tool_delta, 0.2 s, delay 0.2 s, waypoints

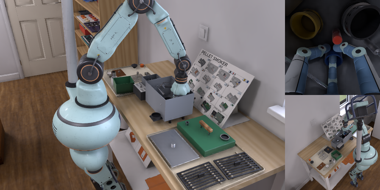R 186 719 1128, 0 100 0, 62 0 78, 11, tips 0 -14 146, 12 4 145, -13 8 146. Base. Camera 786, 0 50 87, 100 1 0

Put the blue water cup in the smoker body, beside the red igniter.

R500499458500500501504t500498500i502504502m500500501 B500500500
